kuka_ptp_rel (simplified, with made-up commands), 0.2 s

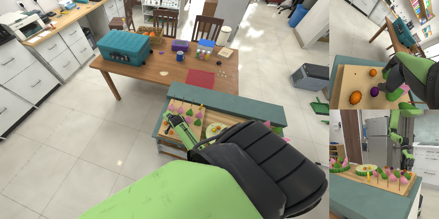R joints -7 9 90 -45 -7, 443 -248 105, 2 -23 -97, 99 12 0, 21, tips 15 21 124, 15 72 125, 7 43 74, -10 41 66. Torso joints 936. Base. Head -28 58. Camera 111 -32 896, 47 -25 -85, -47 -88 0

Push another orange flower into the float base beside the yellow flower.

PTP_REL {A1 1.79, A2 -1.67, A3 -3.44, A4 2.00, A5 -2.18}
GRIP(20.9)
